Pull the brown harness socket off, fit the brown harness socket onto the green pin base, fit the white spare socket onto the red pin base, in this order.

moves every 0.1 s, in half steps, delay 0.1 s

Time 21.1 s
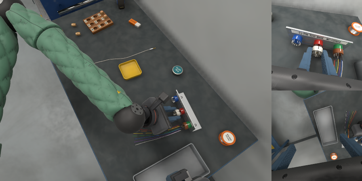C565 R520596234500600500459500591110e567557118 L533653299575561526533500406024e395594360

hold
L500496498
L502496500
L506496499
L506496499
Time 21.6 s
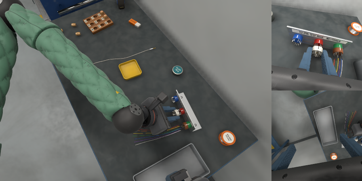C565 R520596234500600500459500591110e567557118 L533652299575561525533499405024e394594360

L504496500
hold
hold
L508494501
L512494503500500500500
L514496503
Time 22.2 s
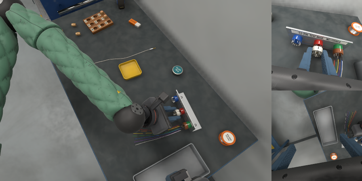C565 R520596234500600500459500591110e567557118 L534653299574562525532499405024e395594360

L514496503
L516496505
R500498498 L519496506
L518496504
hold
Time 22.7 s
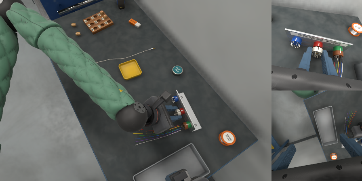C565 R520596234500600500459500591110e567558118 L535652299574563525532499405024e396594360

hold
hold
L510496503
L512496503
hold
hold
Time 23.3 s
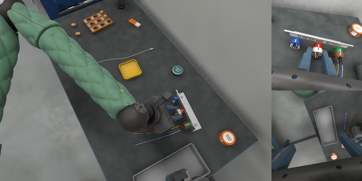C565 R520596234500600500459500591110e567558118 L536652300574562525532499405024e396593360

L512496503
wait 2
L506496501
L502494498500500500500
L498494496
L494494495
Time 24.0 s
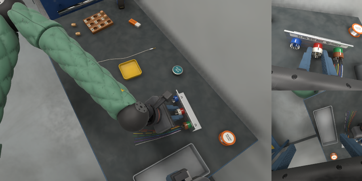C565 R520596234500600500459500591110e567558118 L536652300574563525532499405024e396593360

hold
hold
R498496494 L494494495500500500514
hold
hold
